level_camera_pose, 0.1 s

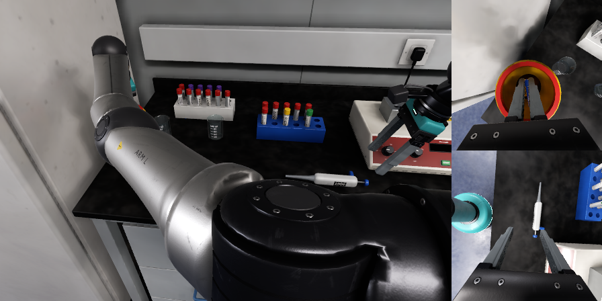R 328 400 469, -30 94 16, 12 -13 98, 59. L -292 408 657, -23 90 36, 84 0 54, 8. Camera 1347, -1 63 78, 100 2 0
R582600367470594516512487598059 L427602414477590536584500554008

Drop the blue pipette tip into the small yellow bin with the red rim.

L427611414477591536583499556000
